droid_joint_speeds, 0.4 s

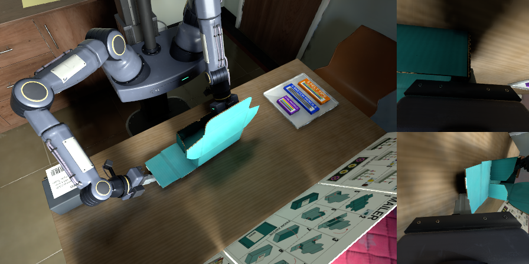R joints 49 64 40 70 -13 70 -22, 514 -270 20, -8 74 -67, -7 66 75, 0. L joints -44 56 -34 123 16 -18 14, 478 98 26, 57 1 -82, -10 99 -7, 9. Torso joints 492. Base. Camera 865 -319 847, -44 30 -85, 53 85 2

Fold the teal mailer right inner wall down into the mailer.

[0.11, 0.15, 0.21, -0.11, 0.32, 0.32, -0.07, 0.66, -0.11, 0.05, -0.08, -0.02, 0.07, 0.06, -0.02, 0.96, -0.004, 0.000, 0.000, 0.000]
